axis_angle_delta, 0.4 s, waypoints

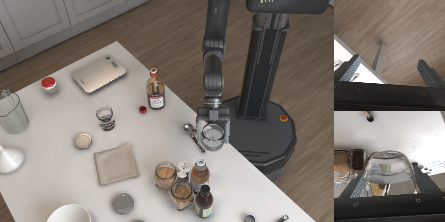R 548 -232 120, 70 7 -71, -10 100 0, 87. L 641 235 195, 0 0 -100, 0 100 0, 110. Camera 1276 -253 1168, -62 -12 -77, -13 99 -5

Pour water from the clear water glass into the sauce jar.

right position: -2.9 -8.0 1.6; rotation: 0.00 -0.01 -1.00 17.2; gripper: 7.7
left position: 0.0 0.0 0.0; rotation: 0.31 -0.95 0.03 0.1
